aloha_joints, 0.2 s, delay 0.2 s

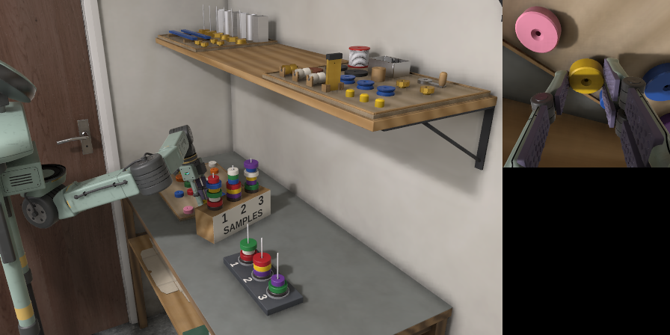R joints 44 110 -88 107 -86 92 -69, 734 46 45, 19 -21 -96, 74 68 0, 34. Torso joints 575. Base. Camera 206 -1404 822, 41 82 -39, 89 -45 -2
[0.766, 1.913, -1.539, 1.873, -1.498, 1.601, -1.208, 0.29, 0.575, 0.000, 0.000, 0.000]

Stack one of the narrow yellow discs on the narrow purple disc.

[0.982, 1.990, -1.351, 2.016, -1.367, 1.671, -1.244, 0.00, 0.575, 0.000, 0.000, 0.000]
